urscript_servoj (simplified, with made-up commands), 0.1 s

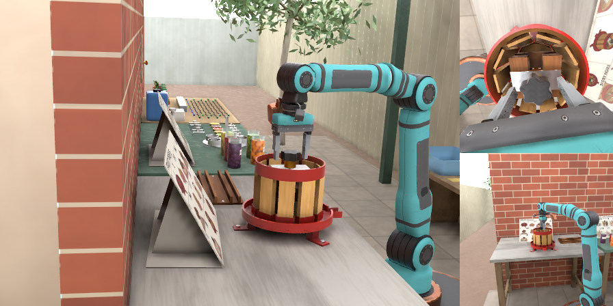R joints -23 3 85 0 92 107, 642 243 226, 0 0 -100, 99 10 0, 80. Camera 1168 1720 594, -22 -95 -23, -98 22 4
servoj([-0.3965, 0.0579, 1.4827, -0.0002, 1.5980, 1.8657])
rq_move(70)

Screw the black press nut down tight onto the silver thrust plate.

servoj([-0.3950, 0.0633, 1.4214, 0.0015, 1.6505, 1.8771])
